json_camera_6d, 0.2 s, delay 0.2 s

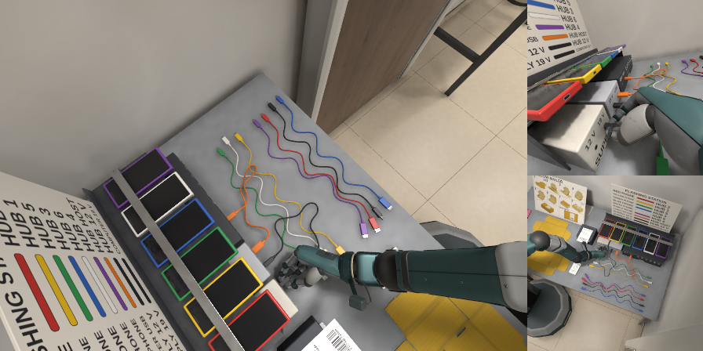R 52 243 634, -59 69 41, -61 -72 34, 0, tips 13 39 123, 16 58 126, 7 45 63. Base. Camera 719, -5 -31 -95
{"arm": {"position": [0.052, 0.243, 0.634], "rotation": [-0.532, 0.054, -0.845, -0.609, -0.718, 0.337], "gripper": 0.000, "thumb": [0.013, 0.039, 0.123], "index": [0.016, 0.058, 0.126], "middle": [0.007, 0.045, 0.063]}, "base": [0.000, 0.000, 0.000]}

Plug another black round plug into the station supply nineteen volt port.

{"arm": {"position": [0.052, 0.242, 0.635], "rotation": [-0.529, 0.057, -0.847, -0.611, -0.717, 0.334], "gripper": 0.000, "thumb": [0.022, 0.065, 0.111], "index": [0.022, 0.026, 0.110], "middle": [0.007, 0.045, 0.063]}, "base": [0.000, 0.000, 0.001]}
